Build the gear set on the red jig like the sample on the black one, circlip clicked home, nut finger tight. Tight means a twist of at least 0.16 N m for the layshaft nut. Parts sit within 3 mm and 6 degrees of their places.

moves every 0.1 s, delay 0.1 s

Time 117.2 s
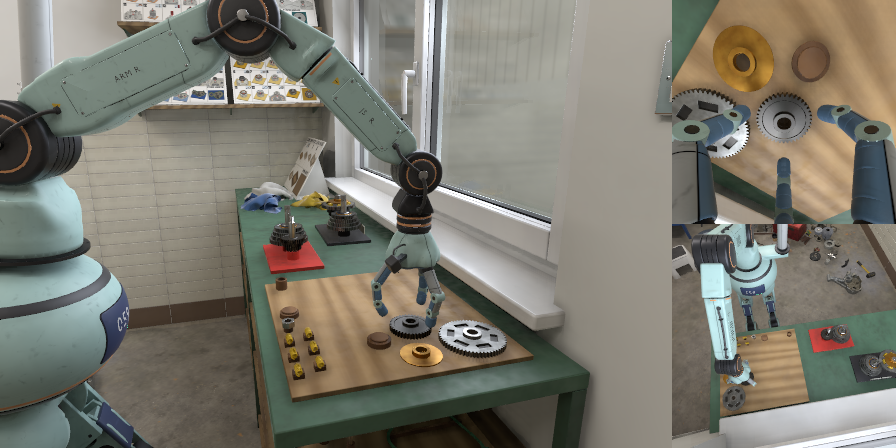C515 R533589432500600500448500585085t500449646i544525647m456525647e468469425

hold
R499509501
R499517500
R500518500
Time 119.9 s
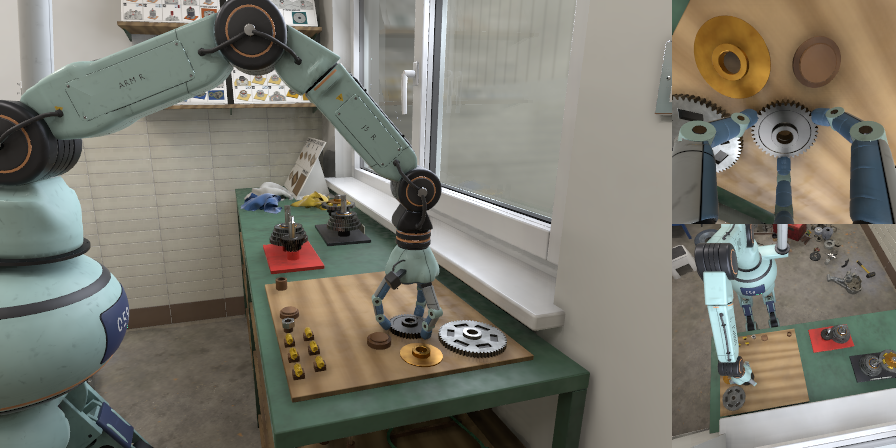C515 R533595432499600500448500586068t500459646i537521646m463521646e470472425

R497462504
R492452513500502499500
R485449523500504500500
R478457534500504501500
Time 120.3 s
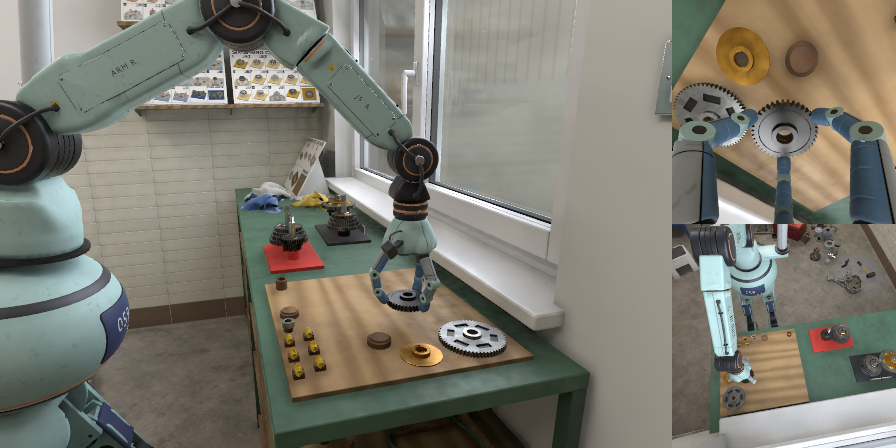C515 R532581434500600500449500586068t500459646i537521646m463521646e464462426

R474467543500505501500
R471477548500506500500
R468485551500505500500
R468491551500505501500
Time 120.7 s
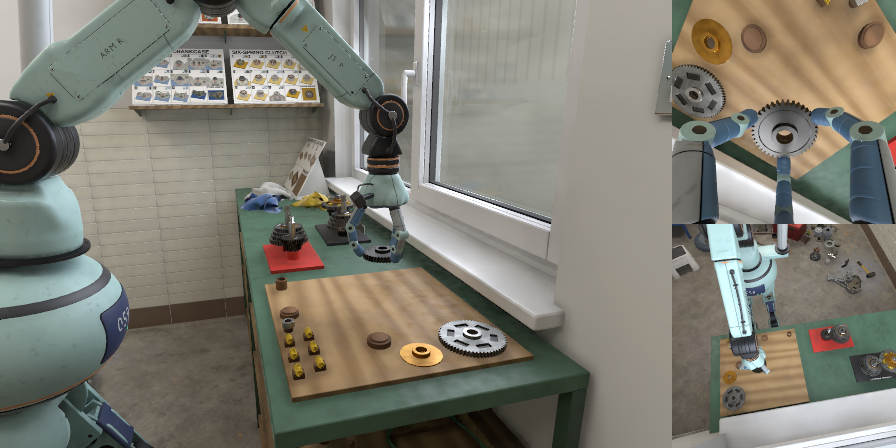C515 R520566452501600500456501590068t500459646i537521646m463521646e453449433

R468495552500505501500
R467498553501506501500
R467499553501506501500
R468499552501505501500
